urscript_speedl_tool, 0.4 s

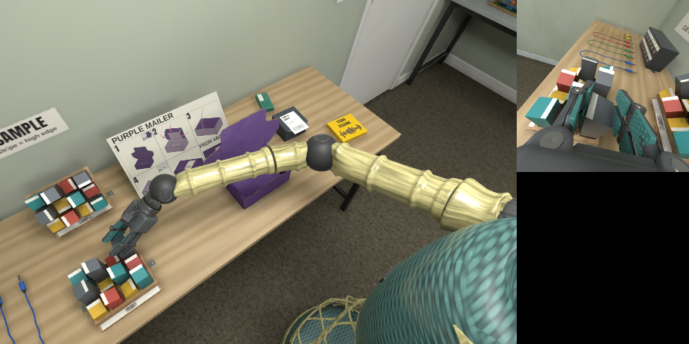R -391 894 333, -65 56 -51, -62 0 79, 39. Base. Camera 1053, 3 83 56, 100 -4 0

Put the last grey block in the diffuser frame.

speedl(in_tool([-0.032, 0.000, 0.020, 0.00, 0.00, 0.00]), a=5)
rq_move(186)
set_base([0.000, 0.000, 0.000])
